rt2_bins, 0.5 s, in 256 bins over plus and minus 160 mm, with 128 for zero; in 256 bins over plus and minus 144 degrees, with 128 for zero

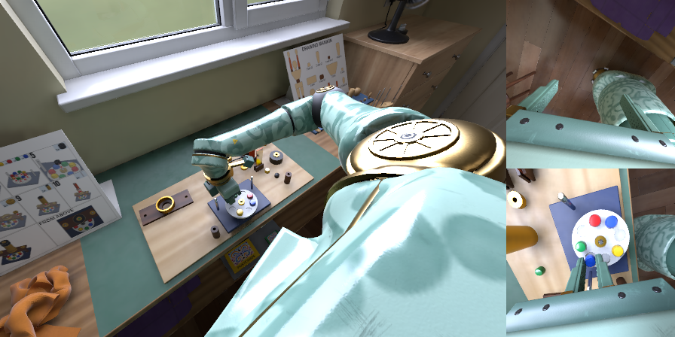R 394 -282 796, -3 -13 -99, -96 27 0, 19. L 243 297 673, 0 0 -100, 0 -100 0, 110. Base. Head -52 49. Camera 131 -62 1326, 40 -52 -76, -79 -61 0

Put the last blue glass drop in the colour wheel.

0 128 127 123 128 128 128 225 128 128 128 128 128 128 0 128 128 128 128 128
